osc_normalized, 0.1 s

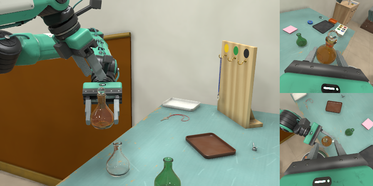R 482 249 283, 13 49 -86, 96 -26 0, 55. L 485 271 152, 55 -67 -50, -77 -64 1, 63. Camera 997 -292 447, -55 79 -28, 82 57 0

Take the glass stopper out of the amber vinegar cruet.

[0.004, 0.026, -0.037, 0.000, 0.000, 0.000, 0.00, 0.000, 0.000, 0.000, 0.000, 0.000, 0.000, 0.03]
